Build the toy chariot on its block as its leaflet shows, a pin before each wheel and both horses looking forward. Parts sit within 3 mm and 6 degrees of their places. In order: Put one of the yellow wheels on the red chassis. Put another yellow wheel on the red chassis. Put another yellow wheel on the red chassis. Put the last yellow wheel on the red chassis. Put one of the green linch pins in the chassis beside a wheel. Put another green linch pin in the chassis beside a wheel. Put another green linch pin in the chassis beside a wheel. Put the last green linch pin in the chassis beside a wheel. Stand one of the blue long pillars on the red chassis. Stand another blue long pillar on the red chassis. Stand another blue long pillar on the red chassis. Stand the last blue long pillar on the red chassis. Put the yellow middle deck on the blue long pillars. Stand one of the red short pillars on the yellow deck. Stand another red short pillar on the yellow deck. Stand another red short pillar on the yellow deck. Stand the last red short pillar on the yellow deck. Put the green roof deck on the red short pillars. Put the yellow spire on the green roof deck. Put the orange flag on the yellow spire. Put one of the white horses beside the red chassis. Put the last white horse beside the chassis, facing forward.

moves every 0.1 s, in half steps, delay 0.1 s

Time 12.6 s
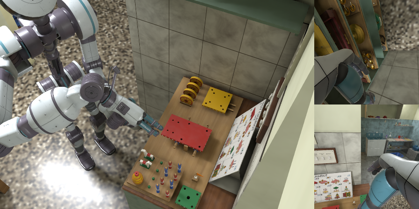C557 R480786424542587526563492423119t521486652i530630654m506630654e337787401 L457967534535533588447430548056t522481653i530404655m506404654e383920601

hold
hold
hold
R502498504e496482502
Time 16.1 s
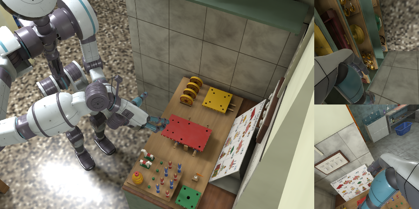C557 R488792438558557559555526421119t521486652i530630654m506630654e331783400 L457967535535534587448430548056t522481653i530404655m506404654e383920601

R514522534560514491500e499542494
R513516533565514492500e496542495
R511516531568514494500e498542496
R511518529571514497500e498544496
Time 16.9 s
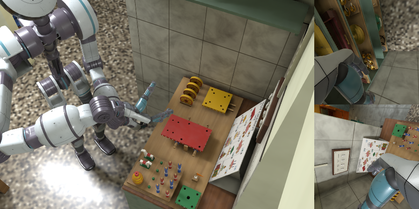C557 R493795452575484564544584469119t521486652i530630654m506630654e331801399 L457967535535534587448430548056t522481653i530404655m506404654e383920601

R500522510586514506500e493552499
R499526507589514509500e493554499
R499524504591512510500e493552502
R497528500593510511500e491552505
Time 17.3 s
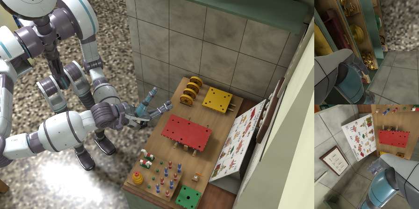C557 R494798452582456536539590521119t521486652i530630654m506630654e329811399 L457967534535534587448430548056t522481653i530404655m506404654e383920601

R494536498594508512500e489556504
R491538498595508511500e488558506
R491542495595508511500e489560507
R491540495594506512500
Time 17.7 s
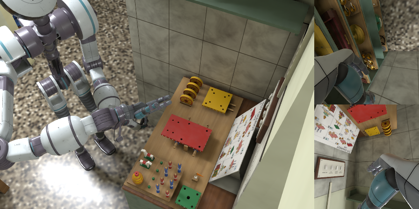C557 R493804450587451503534566567119t521486652i530630654m506630654e327819399 L457968535535534587448430548056t522481653i530404655m506404654e383920601

R490548497596504513500e487562510
R487550497595502511500e486564512
R485548496595502508500e485560513
R484548495594502507500e483558515
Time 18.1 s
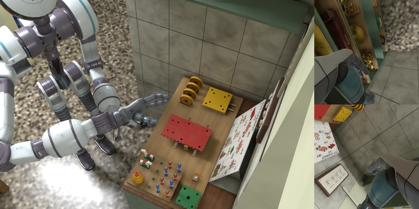C557 R491815447591473469534505594119t521486652i530630654m506630654e324831402 L457967534535534587448430548056t522481653i530404655m506404654e383920601

R484550495592502508500e483556515
R482552494591502507500e483554515
R481550495589502503500e483552515
R480550497586502501500e483548515
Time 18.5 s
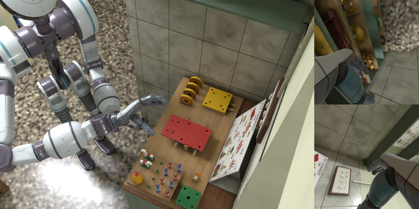C557 R488825446591500460536454581119t521486652i530630654m506630654e322839404 L457967534535534587448430548056t522481653i530404655m506404654e383920601

R479550494584502499500e483546515
R479548494581504500500e483542515
R479546494578504497500e485540516
R479544494574504496500e485536516
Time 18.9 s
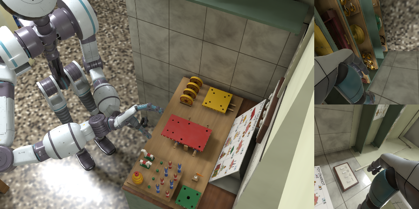C557 R483837444591527468538414534119t521486652i530630654m506630654e317850407 L457967534535534587448430548056t522481653i530404655m506404654e383920601

R478544493569506495500e485534516
R478542493565508495500e485532516
R478540493562508492500e486530515
R479538491557508491500e487528513
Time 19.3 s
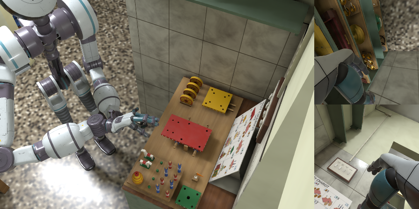C557 R479846443591537480535407487119t521486652i530630654m506630654e314856410 L457967534535534587447430548056t522481653i530404655m506404654e383920601

R479536491553508493500e487526513
R479532491548508494500e487524513
R481530492545508494500e489520511
R481532492541510493500e491520511
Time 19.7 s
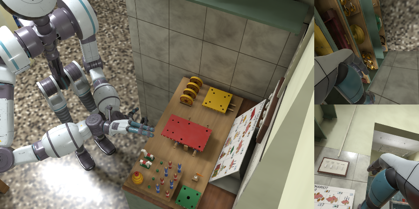C557 R475853442592538489530416455119t521486652i530630654m506630654e312860412 L457967534535534587447430548056t522481653i530404655m506404654e383920601

R483526492535510494500e493516509
R485526493529508495500e493514509
R486520495526506495500e492512507
R488518496521506496500e494510505
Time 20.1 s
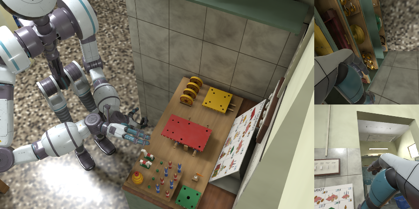C557 R471859441593536495523431432119t521486652i530630654m506630654e309864415 L457967534535534587447430548056t522481653i530404655m506404654e383920601

R490514497518506496500e496508505
R492510497512504497500e498504503
R496508499508502499500
R498504499
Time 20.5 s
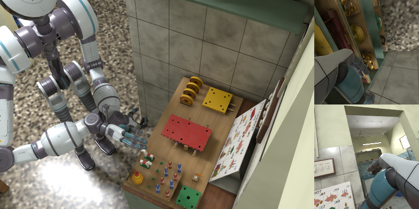C557 R469861440594534496519438424119t521486652i530630654m506630654e308865415 L457967534535534587447430548056t522481653i530404655m506404654e383920601

hold
hold
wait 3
R500498500
hold
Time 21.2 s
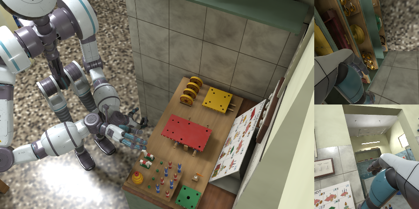C557 R469862440594534496519439423119t521486652i530630654m506630654e308865416 L457967534535534587448430548056t522481653i530404655m506404654e383920601

hold
hold
B501500502
B503500511
B508501525
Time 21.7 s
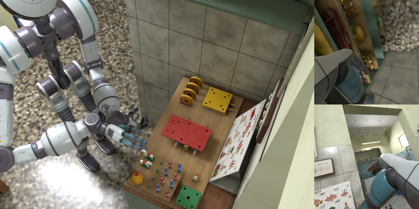C557 R469861440594534496519439423119t521486652i530630654m506630654e309865415 L457967535534534588447430548056t522481653i530404655m506404654e383920601

B512502541
B517503554
B520504564
B522504572
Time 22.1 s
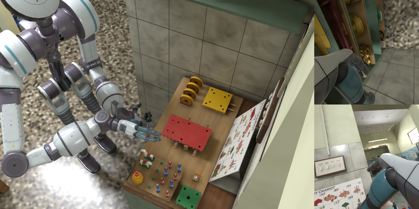C557 R490861455593534510530439426119t521486652i530630654m506630654e335865406 L464967546521534592441430540056t522481653i530404655m506404654e381920601

B523505577
B524505579
B524505578
B523504573
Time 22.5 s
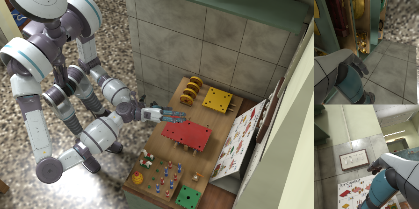C557 R516862482589534530545439435119t521486652i530630654m506630654e375865401 L470967565500534594434430526056t522481653i530404655m506404654e377920601

B520504566
B517503556
B513502544
B509501530
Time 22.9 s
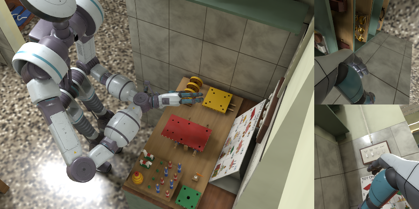C557 R532862505583534545556439443119t521486652i530630654m506630654e406865402 L473967580485534593430430514056t522481653i530404655m506404654e375920600

B505501516
hold
hold
B500500500
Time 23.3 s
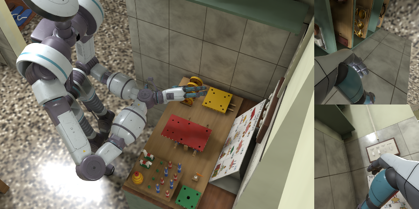C557 R534862510581534547557439445119t521486652i530630654m506630654e411865403 L473967583482534592430430512056t522481653i530404655m506404654e375920600

Ri499500500m500497500
Ri497500500m500476497
Ri494500500m501443479
Ri493500499m502433451
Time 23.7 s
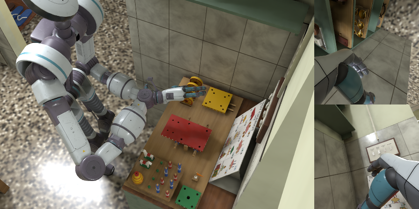C557 R534862510581534547557439445115t521486652i528630653m506614653e411865403 L473967583482534592430430512056t522481653i530404655m506404654e375920600

Rm502454446
Rm502482462
Rm501496485
Rm500499495
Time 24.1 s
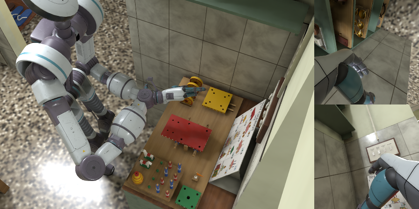C557 R534862510581534547557439445083t522486652i522626654m508554595e412865403 L473967583482534592430430512056t522481653i530404655m506404654e375920600

Rt500501500i500499500
R499512507494502508500t500504501i500496500m500500499
R497528518487504520500t500507501i500493500
R495548529477508536500t500509501i500494499e547478514
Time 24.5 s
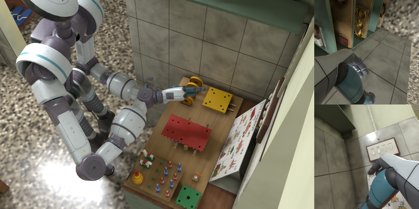C557 R533864511580541544560441447076t522490653i522619656m508554593e413864404 L473967583482534592430430512056t522481653i530404655m506404654e375920600

R495564539469510550500t500510501i500494499e570470527
R494574546464510556500t499505500i499500499e588470543
R495576549462510559500t499505500i499499500e596474559
R494578546461512561500t500504500e600478573
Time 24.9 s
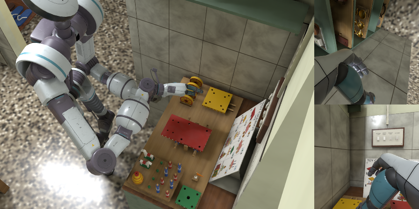C557 R531881519561574526576454454064t521500653i521614655m508554593e429860411 L473967583482534592430430512056t522481653i530404655m506404654e375920600

R497574546461512561500t500502500i500497500e601482588
R496580548461512561500t500499500i500501500e597486600
R499580547462512559500t500501500i501500500e590492610
R500572543466510554500t501508501i501493501m500500498e577494610
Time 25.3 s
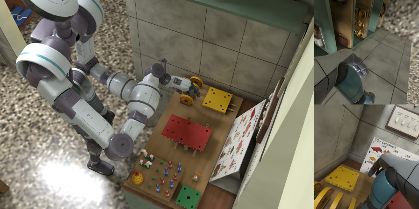C557 R529898527527596499587476457062t521501653i521613655m508554593e448857431 L473967583482534592430430512056t522481653i530404655m506404654e375920600

R499568537469510550500t501514501i501486501m500499496e563498605
R498552526479506534500t500499500i499501500m500500501
R499534514489504517500i499507499m500500502
R500516503t499493499
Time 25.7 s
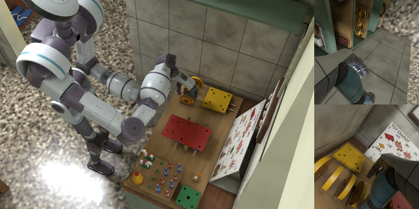C557 R528909532502599483589491456056t521506654i521610655m508554592e456858446 L473967583482534592430430512056t522481653i530404655m506404654e375920600

hold
hold
hold
hold
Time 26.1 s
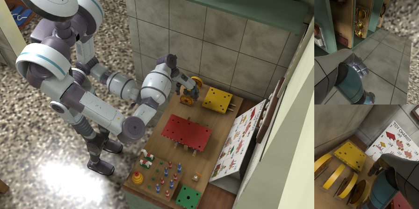C557 R528910532501599483589491456059t521503653i521613655m508554593e456858447 L473967583482534592430430512056t522481653i530404655m506404654e375920600

hold
R499518502500498500500
R498536503
R499540502502498501500
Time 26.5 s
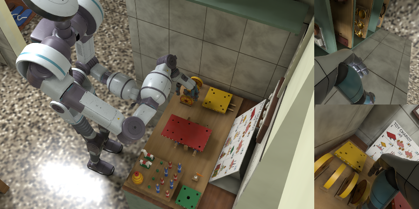C557 R528913532501599483590491456059t521503653i521613655m508554593e455860447 L473967583482534592430430512056t522481653i530404655m506404654e375920600

R500528500t500501500i500499500
Rt500504500i500495500
R498506499
Rt500504500i500495500
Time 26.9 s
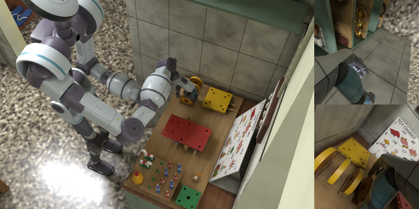C557 R528917532501599484590492457056t521506653i521610655m508554593e454861447 L473967583482534592430430512056t522481653i530404655m506404654e375920600

Rt500504500i500495500
Rt500504500i500495500
Rt500504500i501500500
Rt500501500i500498500
Rt501508500i501491500m500500498
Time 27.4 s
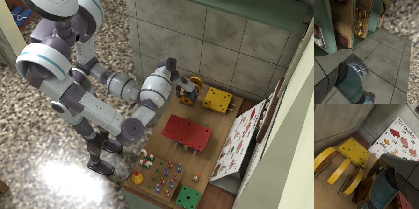C557 R527917532501599484590492457050t521509653i521606655m508554592e454861447 L473967583482534592430430512056t522481653i530404655m506404654e375920600

Rt501514500i501484500m500500496
Rt501516499i502483499
R500500500t501518499i502482499m500500496
R500494500m500500496e506492499
R500476500m500500496e508484496
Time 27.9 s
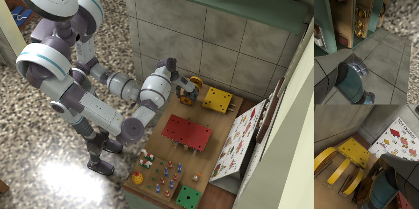C557 R527917532501599484590492457048t521511653i522604655m508554587e454861447 L473967583482534592430430512056t522481653i530404655m506404654e375920600

R504456498m500500496e511478493
R515458484502500507500e505478486
R530478465508500516500m500500496e500482480
R555496436514500528500e496480469
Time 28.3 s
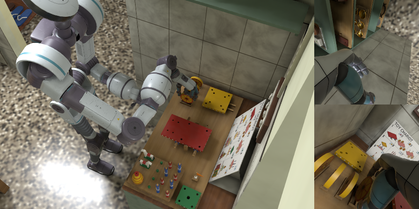C557 R529910530498599485590495457048t522511653i522603655m508554583e456857444 L473967583482534592430430512056t522481653i530404655m506404654e375920600

R573504415519500537500e496478469
R583510402523500543500m500501498e502476478
R583514402524500544500e511476493
R582516404523500543500e520474510
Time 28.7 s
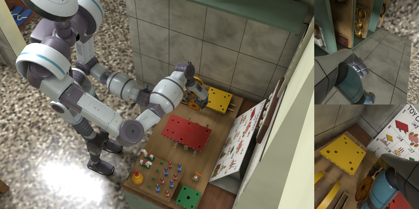C557 R541911517476597495588520458048t522511653i522603655m508554580e456853441 L473967583482534592430430512056t522481653i530404655m506404654e375920600

R579516407521500539500e530472530
R571514418518500532500e534470544
R555516432515500527500
R531516456509500515500
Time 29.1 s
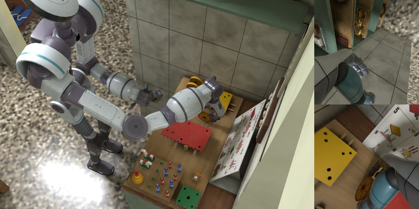C557 R557914497446584510577553464048t521511653i522603655m508555579e463846449 L473967583482534592430430512056t522481653i530404655m506404654e375920600

R511512476
R500506490498500499500
hold
hold
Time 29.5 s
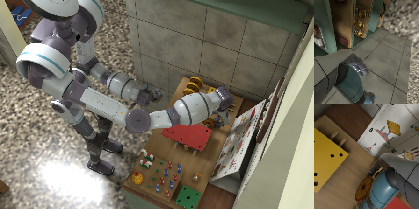C557 R559916492442581512574558465048t521511653i522603655m508555579e464846451 L473967583482534592430430512056t522481653i530404655m506404654e375920600

hold
hold
hold
R500500500
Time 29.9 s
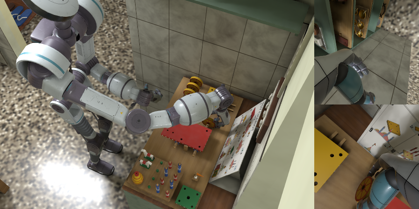C557 R559916493443581512574557465048t521511653i522603655m508555579e464846451 L473967583482534592430430512056t522481653i530404655m506404654e375920600

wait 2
R500502500
R500506497
R498508496
R498504493
R496500492
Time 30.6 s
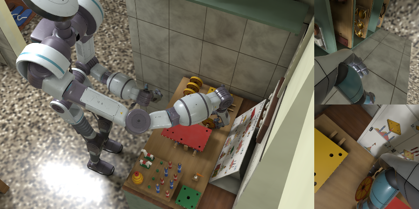C557 R559917492443581512574558465048t521511653i522603655m508555579e464846451 L473967583482534592430430512056t522481653i530404655m506404654e375920600

R496500492
R495502494
R496500492
R496500492
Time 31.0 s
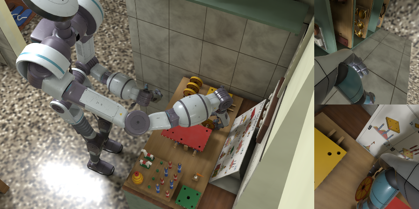C557 R558917491443581512574557465048t522511653i522603655m508555579e463847449 L473967583482534592430430512056t522481653i530404655m506404654e375920600

hold
hold
hold
R500500497
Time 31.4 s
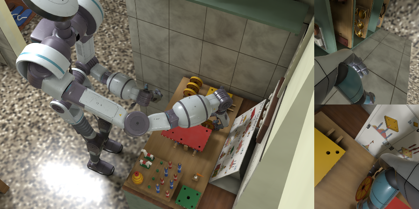C557 R558917490443581512574557465048t522511653i522603655m508555579e463847449 L473967583482534592430430512056t522481653i530404655m506404654e375920600

R498498493
R497498490
R495498491
R496498492
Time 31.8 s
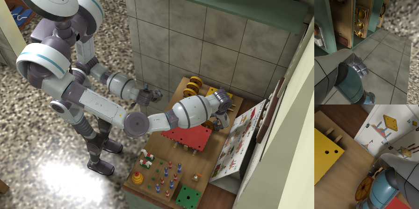C557 R558917489443581512574557465048t522511653i522603655m508555579e462847448 L473967583482534592430430512056t522481653i530404655m506404654e375920600

R496500492
R496500492
R495500491
R494500488
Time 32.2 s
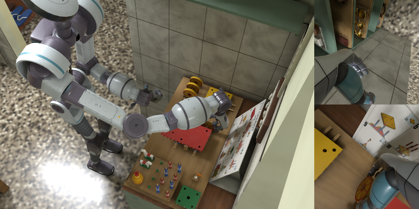C557 R557917487443581512574557465048t522511653i522603655m508555579e461847445 L473967583482534592430430512056t522481653i530404655m506404654e375920600

R494500488
R495500491
R496498492
R496500492
